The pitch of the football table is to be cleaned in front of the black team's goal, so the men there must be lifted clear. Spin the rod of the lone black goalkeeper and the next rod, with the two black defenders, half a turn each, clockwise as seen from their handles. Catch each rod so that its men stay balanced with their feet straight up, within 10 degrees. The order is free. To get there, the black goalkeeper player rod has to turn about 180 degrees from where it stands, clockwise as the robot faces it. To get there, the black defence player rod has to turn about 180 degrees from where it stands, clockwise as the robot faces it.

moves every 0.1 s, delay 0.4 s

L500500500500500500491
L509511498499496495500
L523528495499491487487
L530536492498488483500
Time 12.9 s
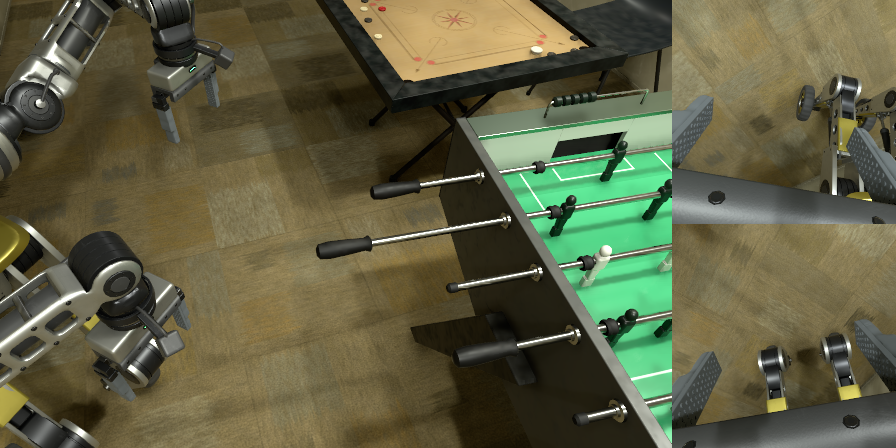C548 R433668339500600500454500411110e377626295 L432645446500600500454500411110e388605501

L531535490498488481493
L529532489498489480500
L528530488497490480493
L526528487497491481500
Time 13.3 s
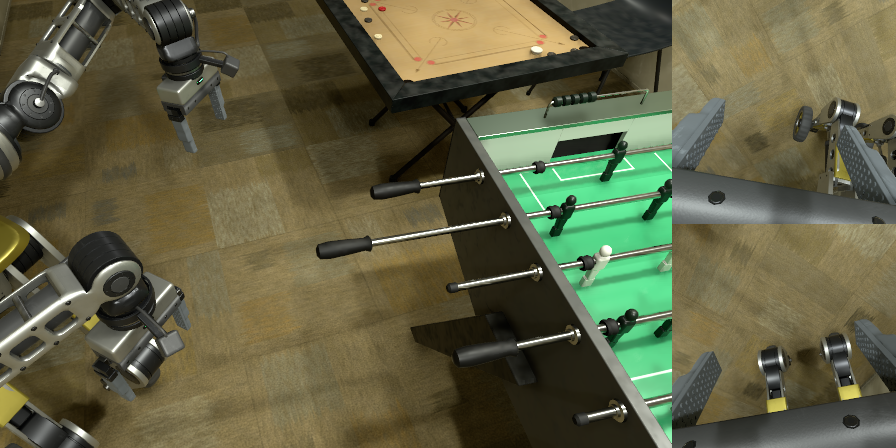C548 R433668339500600500454500411110e377626295 L440655444515599499465504406092e389608502

L525526487497491481493
L524524486497491480500
L523521485497492480494
L522520484496492480500
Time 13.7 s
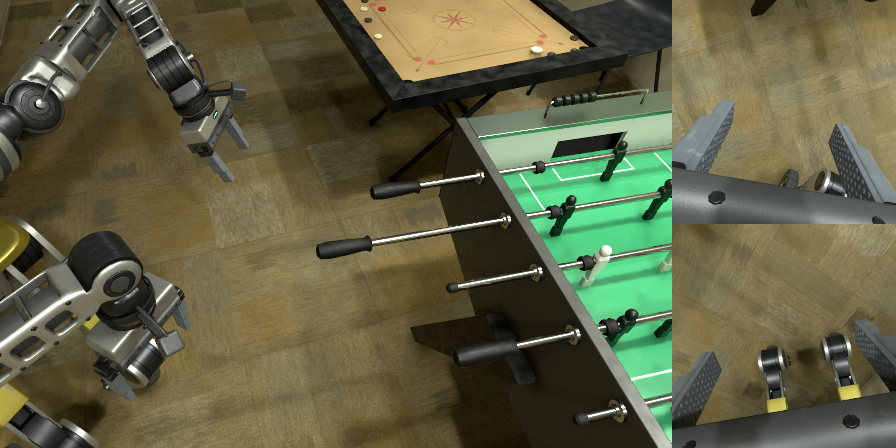C548 R433668339500600500454500411110e377626295 L452668439543590500482509402078e394612501

L520519484496492480500
L519517483496493480500
L519515483496493481500
L518514483496493481500
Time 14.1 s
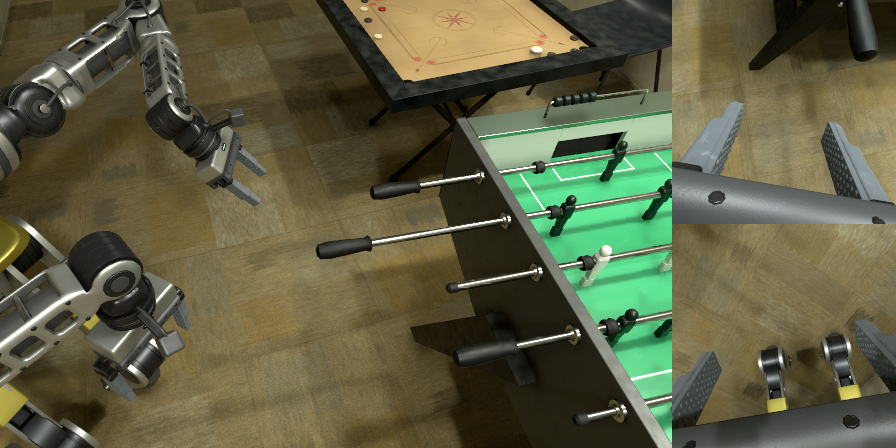C548 R433668339500600500454500411110e377626295 L462678432567574503497506400065e404629499

L518513483496493480500
L517512482495494479500
L516512482495494480500
L515511481495494480500
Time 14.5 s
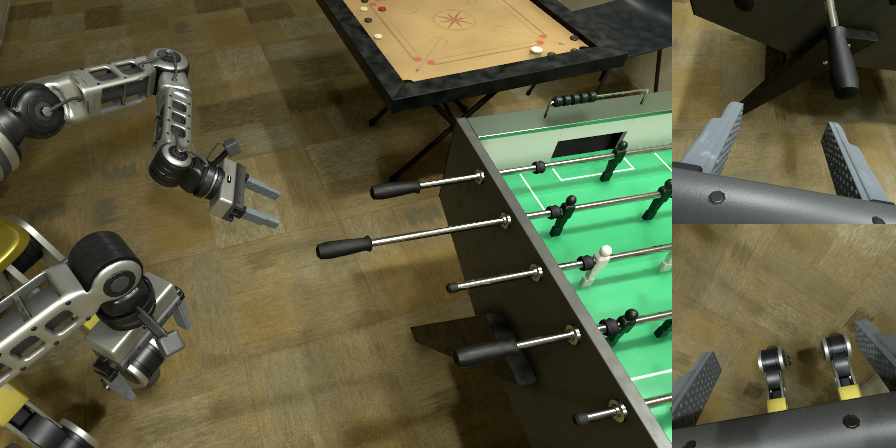C548 R433668339500600500454500411110e377626295 L470685425585553507509499400065e408655491

L514509480495494480500e500532469
L513509480494494480500e500528467
L512509480494494480500e500526465
L508506484496496485500
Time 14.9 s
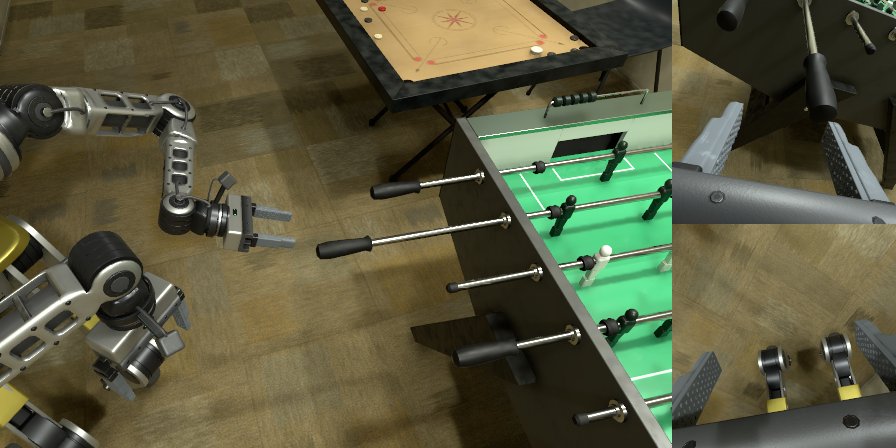C548 R433668339500600500454500411110e377626295 L477691417596527513517487402065e407674479

L503502493498499493500
hold
L500499501500500500500
L501499500500500500494
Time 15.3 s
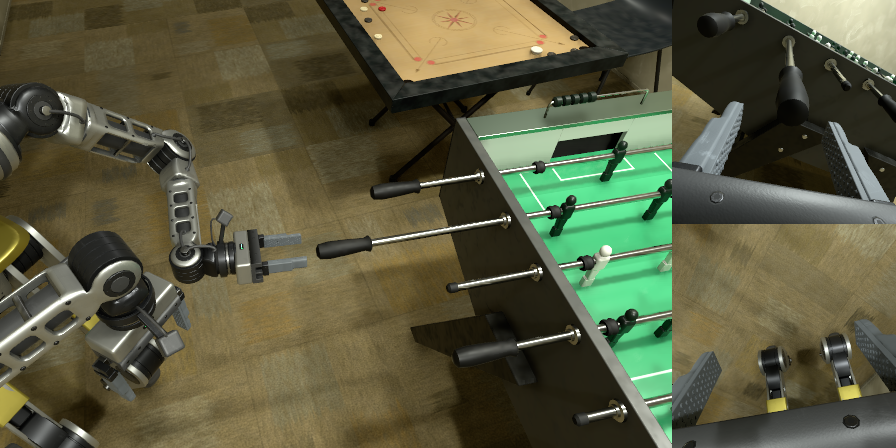C548 R433668339500600500454500411110e377626295 L482695408598502520520474405065e407684466

L512500502
L528500506500500500494
L537499508
L536499508500500500494
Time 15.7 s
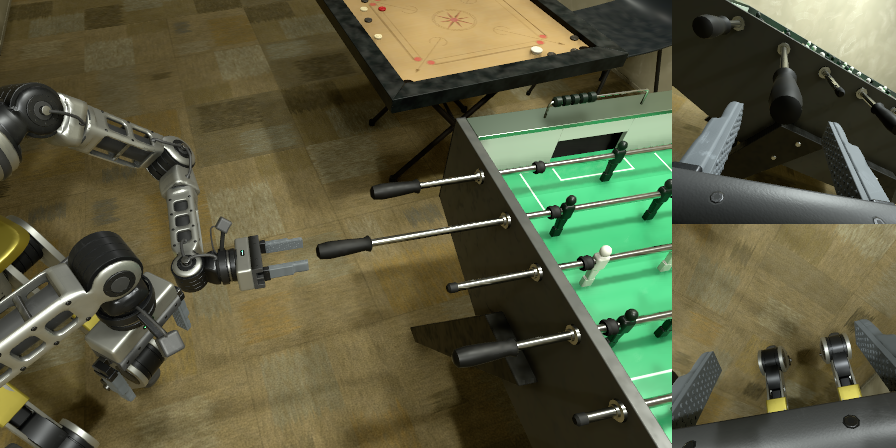C548 R433668339500600500454500411110e377626295 L482695408598500520519473406060e407685465

L528500506
L519501504
L510500502
L503500501
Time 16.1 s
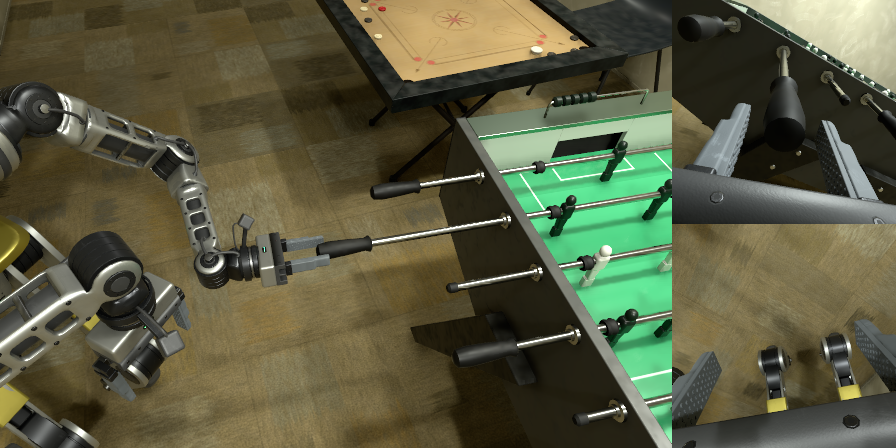C548 R433668339500600500454500411110e377626295 L496694411598500520519473406048e411683463

hold
L500500501500500501460
L500500500500500500460
L500500501500499500466
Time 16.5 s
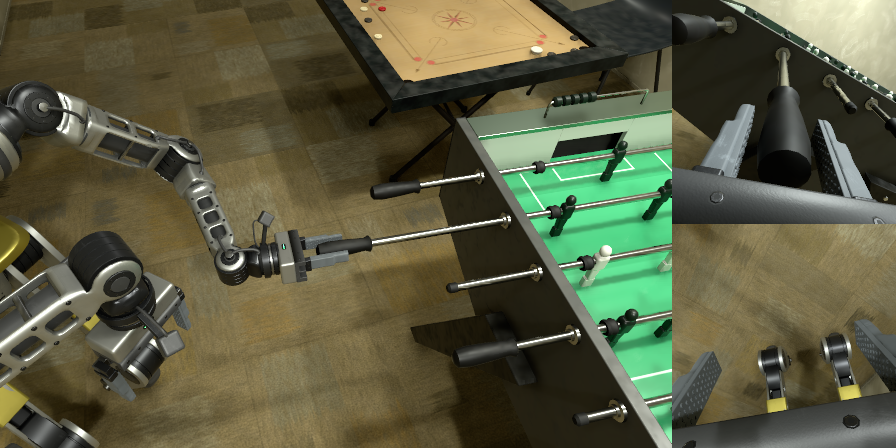C548 R433668339500600500454500411110e377626295 L502694412598500520519473406048e412682462

hold
L500500501505500501500
L500500501521500504500e506493503
L500500501537500508500
